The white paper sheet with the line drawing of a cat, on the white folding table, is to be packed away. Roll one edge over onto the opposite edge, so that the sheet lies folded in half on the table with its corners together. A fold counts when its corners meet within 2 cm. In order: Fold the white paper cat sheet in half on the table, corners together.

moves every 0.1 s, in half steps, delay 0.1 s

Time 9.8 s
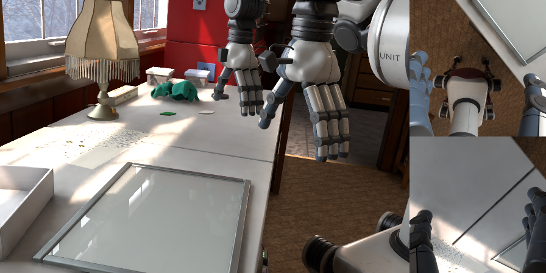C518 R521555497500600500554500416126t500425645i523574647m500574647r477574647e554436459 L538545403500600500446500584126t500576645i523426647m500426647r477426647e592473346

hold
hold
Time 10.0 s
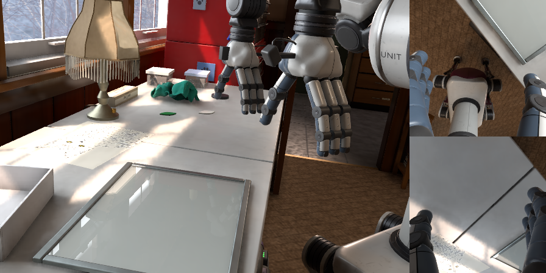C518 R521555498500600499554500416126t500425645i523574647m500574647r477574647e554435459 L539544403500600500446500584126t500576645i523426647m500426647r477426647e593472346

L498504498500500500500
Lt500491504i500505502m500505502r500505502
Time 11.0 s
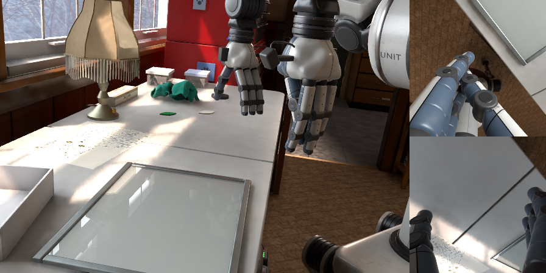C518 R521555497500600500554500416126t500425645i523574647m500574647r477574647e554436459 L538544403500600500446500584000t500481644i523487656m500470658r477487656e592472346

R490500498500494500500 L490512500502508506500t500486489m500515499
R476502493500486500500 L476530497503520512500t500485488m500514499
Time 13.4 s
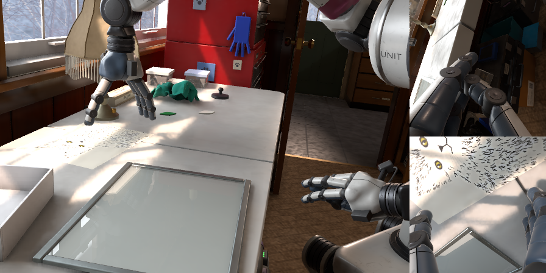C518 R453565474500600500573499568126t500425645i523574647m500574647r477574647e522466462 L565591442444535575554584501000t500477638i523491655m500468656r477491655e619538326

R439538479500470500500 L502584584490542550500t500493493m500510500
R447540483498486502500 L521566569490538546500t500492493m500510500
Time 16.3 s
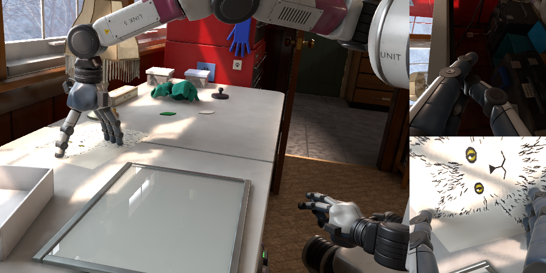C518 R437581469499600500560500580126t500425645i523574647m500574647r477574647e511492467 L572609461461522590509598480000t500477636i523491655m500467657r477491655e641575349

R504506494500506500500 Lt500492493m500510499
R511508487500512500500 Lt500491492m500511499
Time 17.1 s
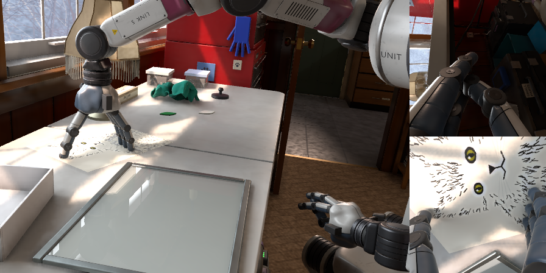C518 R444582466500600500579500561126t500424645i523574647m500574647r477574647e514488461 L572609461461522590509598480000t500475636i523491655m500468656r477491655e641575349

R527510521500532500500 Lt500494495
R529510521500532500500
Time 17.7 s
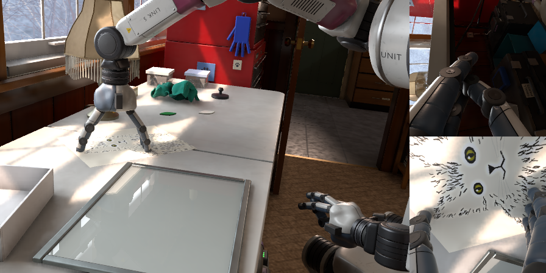C518 R453582473500600500595500533126t500424645i523574647m500574647r477574647e518482457 L572609461461522590509598480000t500475636i523491655m500467656r477491655e641575349

R539510524500532500500 Lt500494494
R543510522500530500500
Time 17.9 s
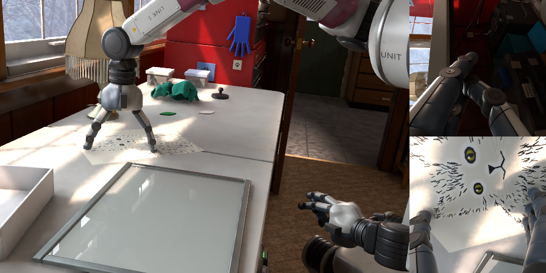C518 R456582475500600500598500522126t500424645i523574647m500574647r477574647e519480457 L572609461461522590509598480000t500475636i523491655m500467656r477491655e641575349

R547510522500530500500 Lt500494495
R551510519500532500500 Lt500492493m500513499
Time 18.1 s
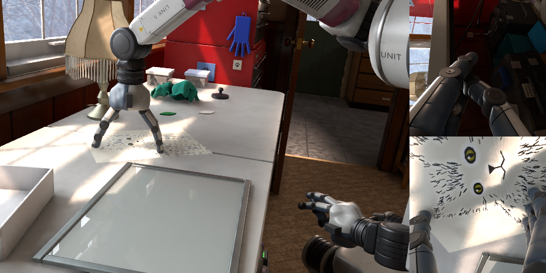C518 R461582477500600500599500511126t500424645i523574647m500574647r477573647e520477455 L572609461461522590509598480000t500476636i523491655m500467656r477491655e641575349

R557510515500532500500t500501501 Lt500494495m500511499
R564510509500528500500r500501500 Lt500493494
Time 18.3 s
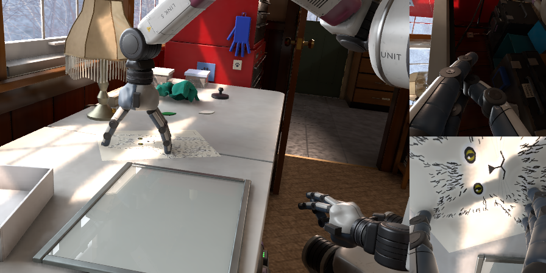C518 R466582479500600500600500500126t500424645i523574647m500574647r477573647e522475454 L572609461461522590509598480000t500476637i523491655m500467656r477491655e641575349

R568510505500528500500 Lt500492494m500512498
R568510499500526500500t500502501i500501500m500501500 Lt500494495m500511498
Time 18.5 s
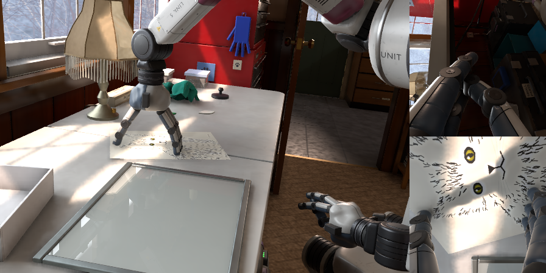C518 R472582480500600500600500490126t500424645i523573647m500573647r477573647e524472453 L572609461461522590509598480000t500476637i523491655m500467656r477491655e641575349

R568510493500524500500 Lm500511499
R569510487500522500500t500502500 Lt500493493
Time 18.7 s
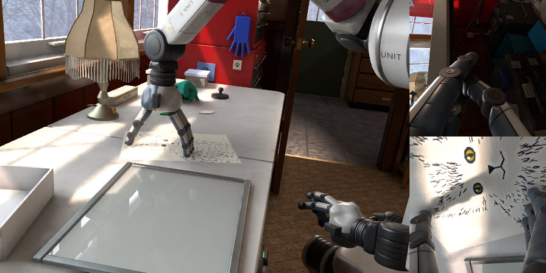C518 R479582479500600499598500481126t500424645i523574647m500574647r477573647e527469451 L572609461461522590509598480000t500475636i523491655m500467656r477491655e641575349

R567510485502520500500r500502499 Lt500495495m500511500
R567510481502518500500 Lt500495495
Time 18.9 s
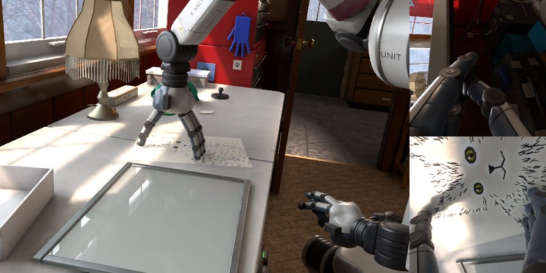C518 R486582478500600499596500474126t500424645i523574647m500574647r477574647e530466448 L572609461461522590509598480000t500475636i523491655m500467656r477491655e641575349

R565510479500516500500
R565510477500516500500 Lt500492493
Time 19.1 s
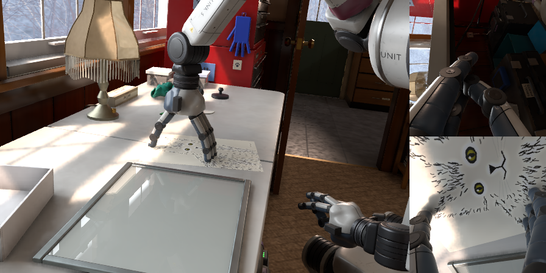C518 R493582476500600500595500468126t500425645i523575647m500575647r477574646e534464446 L572609461461522590509598480000t500476636i523491655m500467656r477491655e641575349

R563508477500514500500 Lt500490491m500511499
R565508475500514500500 Lt500492494
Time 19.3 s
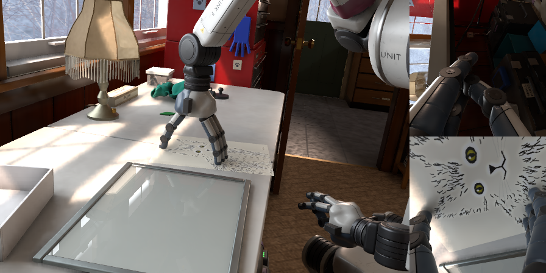C518 R499582474500600500593500463126t500424645i523574647m500575647r477574646e537462444 L572609461461522590509598480000t500475636i523491655m500467656r477491655e641575349

R563508475500514500500e531484485 Lt500492494m500511499
R559508477500512500500e522476499
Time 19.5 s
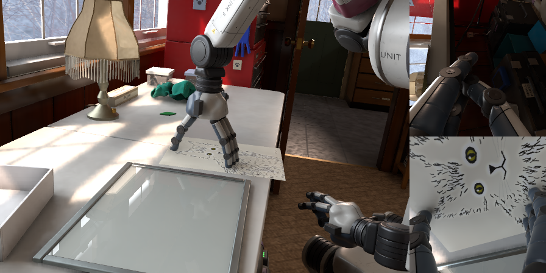C518 R505582471500600500591500458126t500424645i523574647m500575647r477574646e541460441 L572609461461522590509598480000t500475636i523491655m500467656r477491655e641575349

R551508478500510500500e516478505 Lt500494495
R541508482500508500500t500501501e510482506 Lt500493494
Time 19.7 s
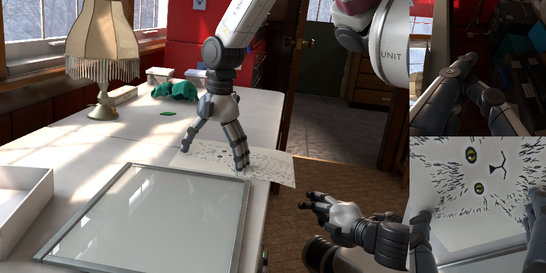C518 R511582469500600500589500454126t500424645i523574647m500574647r477575646e544458441 L572609461461522590509598480000t500474636i523491655m500466656r477491655e641575349

R531508485500506500500 Lt500495496
R520508491 Lm500512499
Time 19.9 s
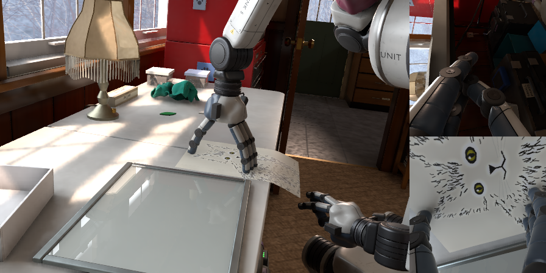C518 R515582467500600500588500452126t500424645i523574647m500574647r477575646e546455441 L572609461461522590509598480000t500475636i523491655m500466656r477491655e641575349

R510510494i500500499m500500499r500500501
Rt500502501m500500499r500499500 Lt500494494m500511499
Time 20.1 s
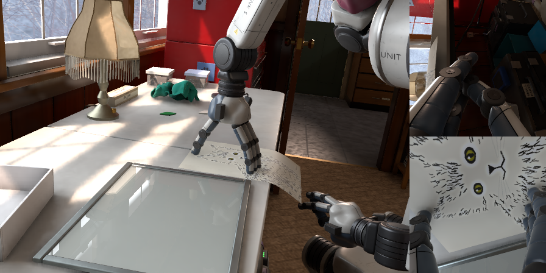C518 R517582467500600500587500451126t500424645i523574647m500574647r477575646e547455441 L572609461461522590509598480000t500475637i523491655m500467656r477491655e641575349

Lt500495495
Lt500495495
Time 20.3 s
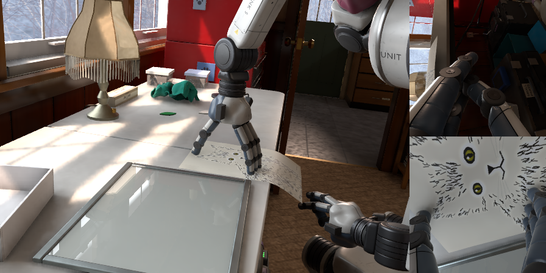C518 R517582467500600500587500451126t500423644i523573646m500573646r477575646e547455441 L572609461461522590509598480000t500475636i523491655m500467656r477491655e641575349

R500504498t500503502m500501500e496498506 Lt500495495m500511500
R500486498t500504502i500501500r500499501e503484514
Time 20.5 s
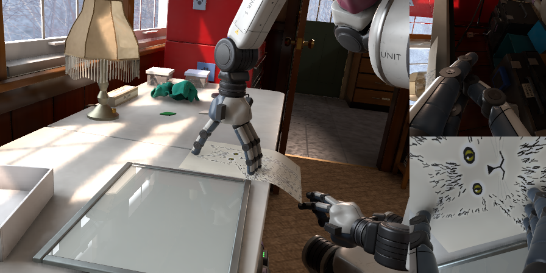C518 R517582467500600500587500451126t500423644i523573646m500573646r477575646e547455441 L572609461461522590509598480000t500475636i523491655m500467656r477491655e641575349

R498466500r500499501e515466521
R482454509500496500500t500502500e511460531 Lm500514499
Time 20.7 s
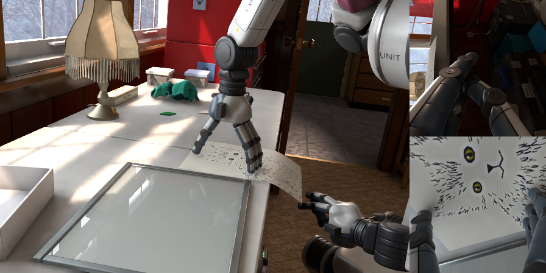C518 R517580466500600500587500451126t500425646i523574646m500574646r477574646e547453442 L572609461461522590509598480000t500475636i523491655m500467656r477491655e641575348

R463456518500492500500t500499499e501470530 Lm500511499
R441474527502488500500e481494523 Lt500492493m500513498
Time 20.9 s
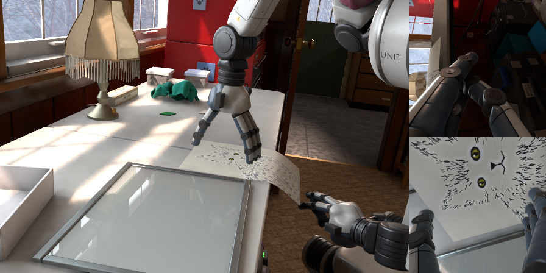C518 R514574468500600500588500453126t500427646i523574646m500574646r477574647e549449445 L572609461461522590509598480000t500476636i523491655m500467656r477491655e641575349

R428490533502486500500t500498499e463514520 Lt500490491m500511499
R422498536502484500500 Lt500493494
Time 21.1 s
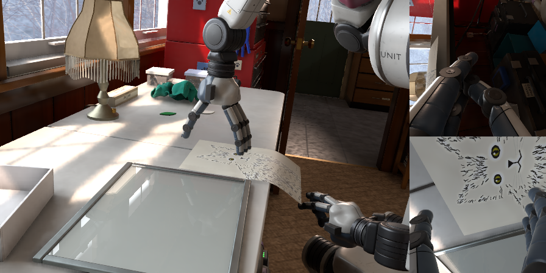C518 R508572471500600500590500457126t500425645i523574646m500574646r477574647e547447448 L572609461461522590509598480000t500475636i523491655m500468656r477491655e641575349

R422502538502482502500
R422504536502482504500e455528518 Lt500494495m500511499
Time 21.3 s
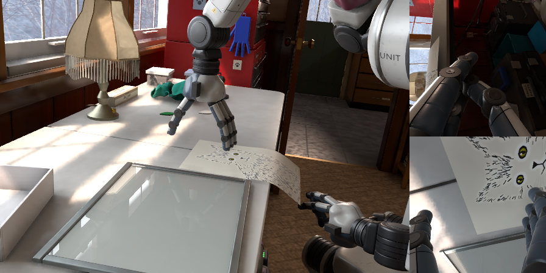C518 R499572475500600500593500463126t500425645i523574646m500574646r477574647e543450450 L572609461461522590509598480000t500475636i523491655m500467656r477491655e641575348

R426510534502484506500e459532518
R432512531502486506500e461526520 Lt500493494
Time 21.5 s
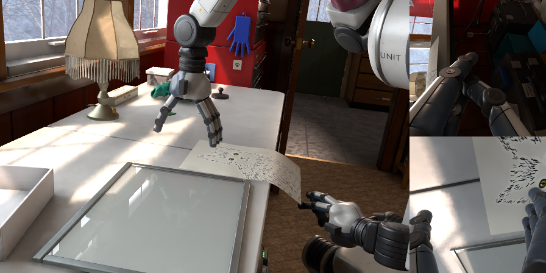C518 R491572478499600501595501469126t500425645i523574646m500574646r477574647e538452452 L572609461461522590509598480000t500475636i523491655m500467656r477491655e641575348

R443510527502488506500 Lt500495495
R457508520502490504500 Lt500494494
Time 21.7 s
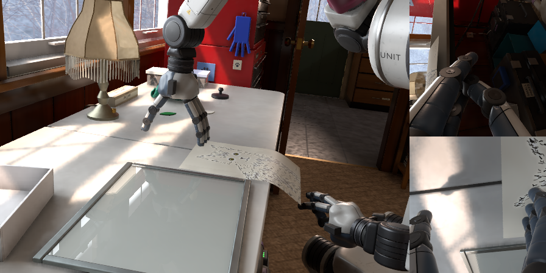C518 R484574482497600501596503474126t500425645i523574646m500574646r477574647e533455455 L572609461461522590509598480000t500475636i523491655m500467656r477491655e641575348

R467506514500494504500 Lt500495495
R482504509500496502500
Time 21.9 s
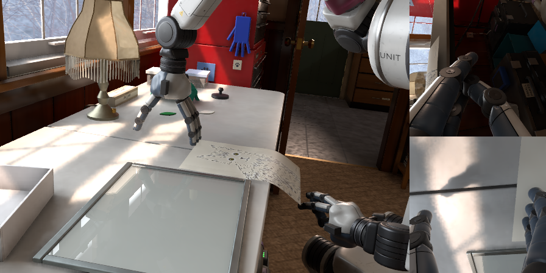C518 R480574484496600501597504477126t500425645i523574646m500574646r477574647e531457456 L572609461461522590509598480000t500475636i523491655m500467656r477491655e641575348

hold
Lt500492494m500511499
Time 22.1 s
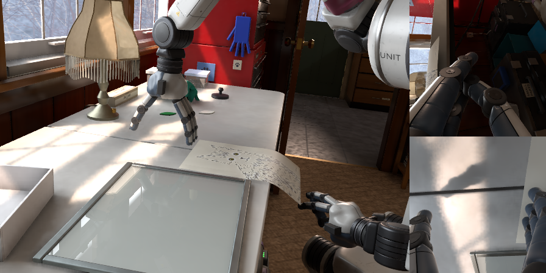C518 R478575485496600501598505479126t500425645i523574646m500574646r477574647e529458458 L572609461461522590509598480000t500475636i523491655m500467656r477491655e641575348

hold
Lt500494495
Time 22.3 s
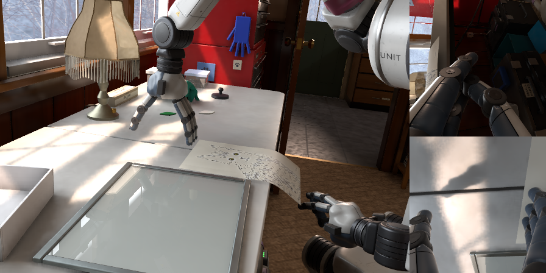C518 R479575484495600501598505479126t500425645i523574646m500574646r477574647e529458458 L572609461461522590509598480000t500475636i523491655m500467656r477491655e641575348

R504508498 Lt500493494
R508522498500500502500 Lt500495496
R508532498
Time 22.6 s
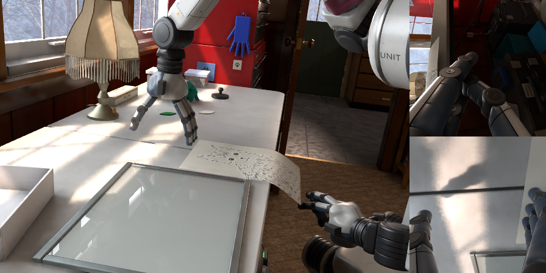C518 R479575484495600501598505479126t500425645i523574646m500574646r477574647e529458458 L572609461461522590509598480000t500474636i523491655m500467656r477491655e641575348

R504528500
R502518500 Lt500495495
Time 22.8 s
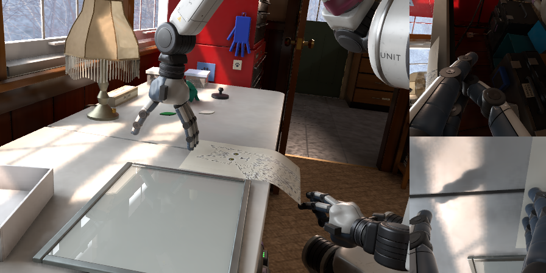C518 R480578484494600501597506478126t500425645i523574646m500574646r477574647e528459458 L572609461461522590509598480000t500475636i523491655m500467656r477491655e641575348

R500508500 Lm500511500
hold
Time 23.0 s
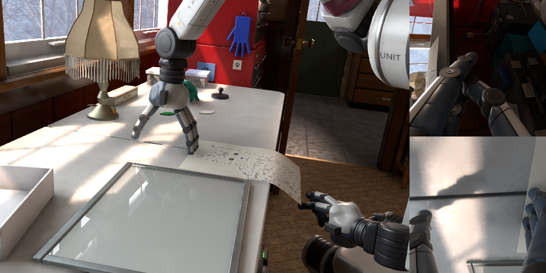C518 R480580484495600501597506478126t500425645i523574646m500574646r477574647e527461459 L572609461461522590509598480000t500475636i523491655m500467656r477491655e641575348

hold
hold
Lm500511499
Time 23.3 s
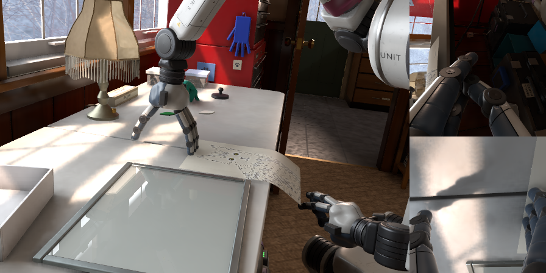C518 R480581484495600501598505479126t500425645i523574646m500574646r477574646e527461459 L572609461461522590509598480000t500475636i523491655m500467656r477491655e641575348

Rr500501499
R500502500
R500504500
Lt500494496m500511499
Ri500500501
R500502500 Lt500492494
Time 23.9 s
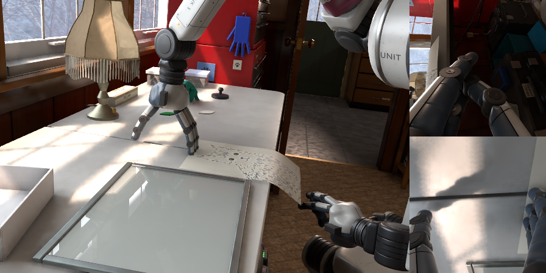C518 R480581484495600501598505478126t500425645i523574646m500574646r477574646e527461459 L572609461461522590509598480000t500475636i523491655m500467656r477491655e641575348

Ri500499501m500499501r500500501 Lt500495495
Lt500495495
R500504500 L494500502
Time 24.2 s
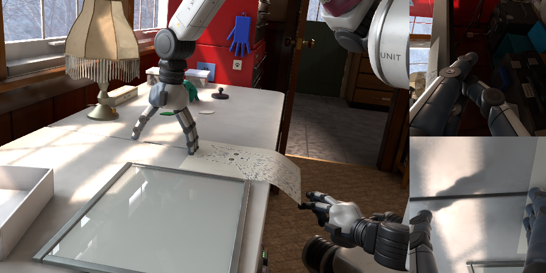C518 R480581484495600501598505479126t500425645i523575647m500575646r477575646e527461459 L572609461461522590509598480000t500474636i523491655m500466656r477491655e641575348

Rr500499500 L482500503
L466498506
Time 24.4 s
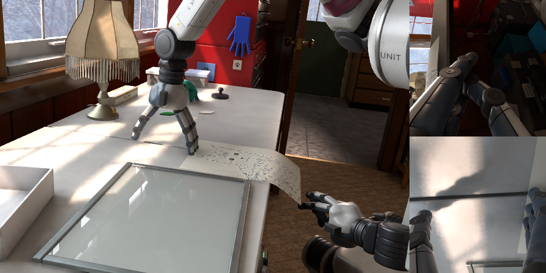C518 R480581484495600501598505479126t500425645i523575647m500575647r477575647e527461459 L571609462461522590509598480000t500475636i523491655m500467656r477491655e640575349

Rm500499500r500499500 L449494510
Ri500498500 L447480509
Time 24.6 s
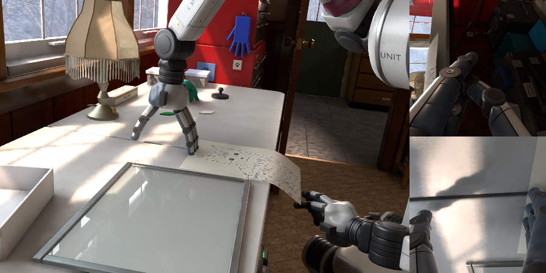C518 R480581484495600501598505478126t500425645i523575647m500574647r477575646e527461459 L568609462462522590509598480000t500475636i523491655m500467656r477491655e638575350

L468456506
R500504500 L486436503
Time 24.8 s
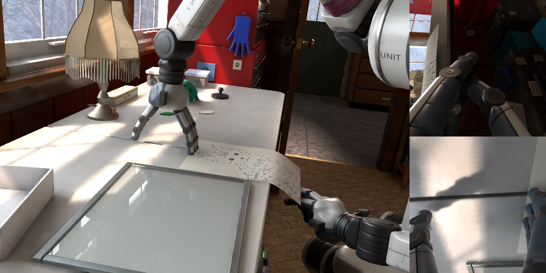C518 R480581484495600501598505479126t500425645i523574647m500574646r477575646e527461458 L563607463462522590509598480000t500475636i523491655m500467656r477491655e633574351

R500504500 L496430502
L498428504t500493495m500513499
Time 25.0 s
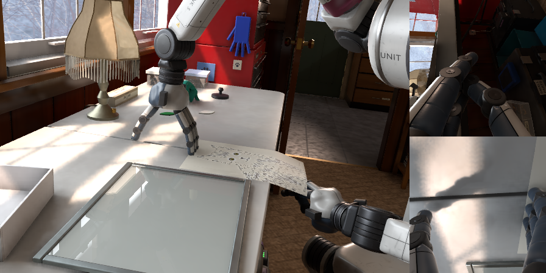C518 R480581484495600501598505478126t500425645i523574646m500574646r477574646e527461459 L561601464461522590509598480000t500475636i523491655m500467656r477491655e624567346

L496428504498496498500t500492495m500514499
Ri500498501r500498501 L492430504496490498500t500491495m500515500
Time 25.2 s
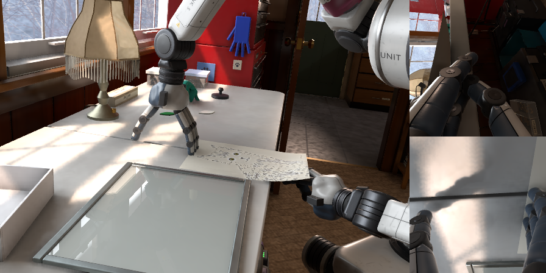C518 R480581484495600501598505478126t500425645i523574646m500574646r477575646e527461459 L561593464461522589509598480000t500475636i523491655m500467656r477491655e610554342

R500506500 L486432505492484496500t500488493m500516500
Rm500499501 L480434509488480493500t500490494
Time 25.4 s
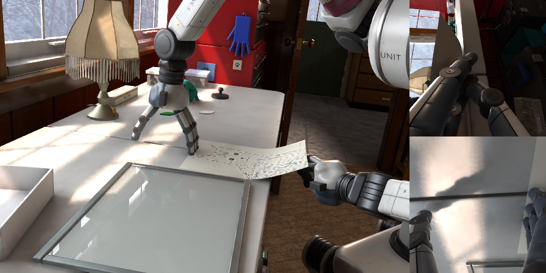C518 R480581484495600501598505479126t500425645i523574646m500574646r477575646e527461459 L560586464458523588510597479000t500474637i523491655m500466656r477491655e599540342

R500504500 L469438513484480491500t500489493m500519499
L463444514481482489500
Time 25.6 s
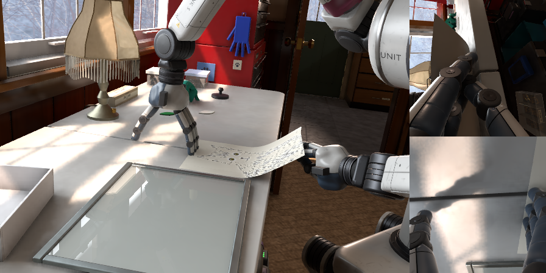C518 R480581484496600501598505479126t500425645i523574646m500574646r477574647e526461459 L558579465452527584514596476000t500473638i523491655m500463657r477491655e590527345

Ri500498501 L455448516479482487500t500489492m500521499
Rm500499500 L451454518479480485500
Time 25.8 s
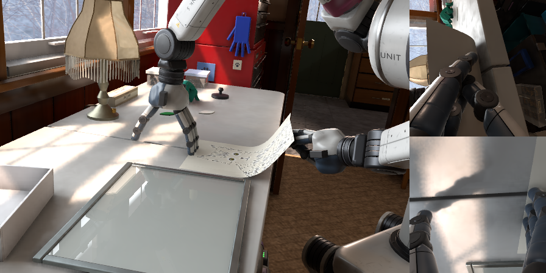C518 R480581484496600501598504478126t500425645i523574646m500574647r477574647e526461459 L554573466448535578519594471000t500472638i523491655m500463657r477491655e583514351

L447460519481478485500
Ri500498501r500498500 L443470519483478485500t500491493m500522500
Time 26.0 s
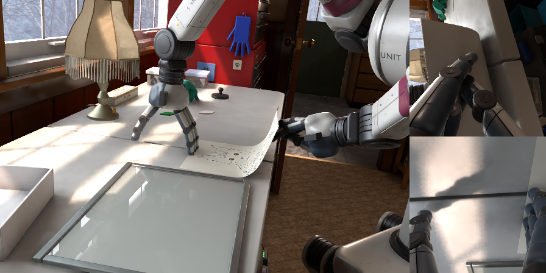C518 R480581484496600501598505478126t500425645i523574646m500574647r477574647e527461459 L549568468445543571526590466000t500472638i523491655m500462657r477491655e578500359

L437482519489480489500e489440564
L435498519494486494500t500490492
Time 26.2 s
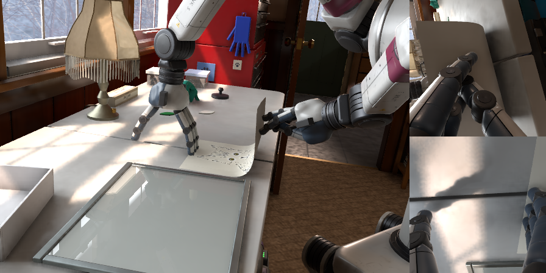C518 R480581484496600501598505478126t500425645i523574647m500574647r477574647e527461459 L543565470442551564534586462000t500472638i523491655m500461657r477491655e576489368

L437518515498492498500t500489492m500523500
L445530511e489538513
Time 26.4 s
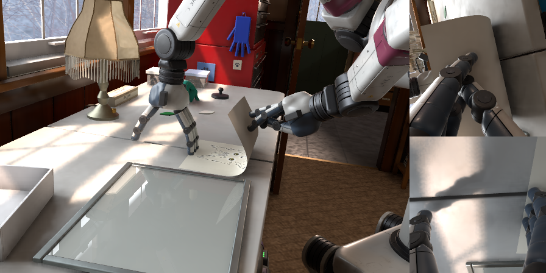C518 R480581484495600501598505478126t500425645i523574647m500574647r477573646e527461459 L536564472440554559538584462000t500473639i523491655m500460657r477491655e575487373

Rr500499501 L460538508m500522500e492556500
L474538505500500500500t500489492e494552498
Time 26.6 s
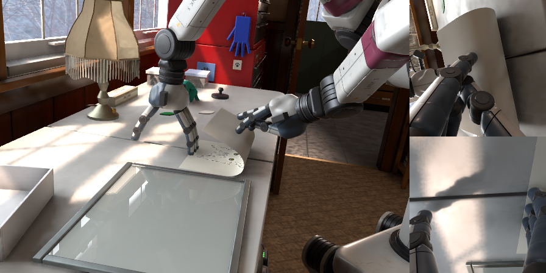C518 R480581484495600501598505478126t500425645i523574647m500574647r477573646e527461458 L530568473439554558539584463000t500473639i523491655m500459657r477491655e574490375

L486532503e496542498
R500506500 L492522502e498532496
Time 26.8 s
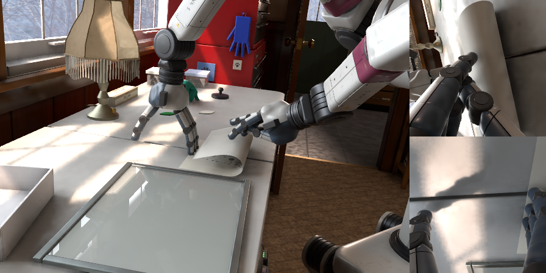C518 R480581484495600501598505479126t500425645i523574647m500574646r477574647e527461459 L527572474439554559539584463000t500473639i523491655m500459657r477491655e573496375

L494510500e500516498
R500504500 Le500504500
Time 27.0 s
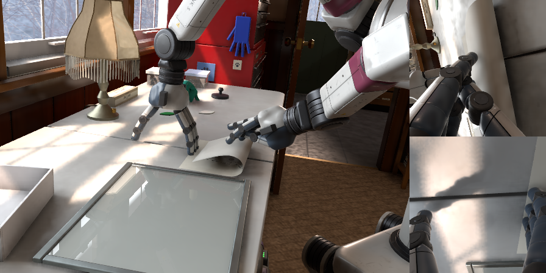C518 R480581484496600501598505478126t500425645i523574647m500574646r477574647e527461458 L526574474439554558539584463000t500473639i523491655m500459657r477491655e573499374

hold
hold
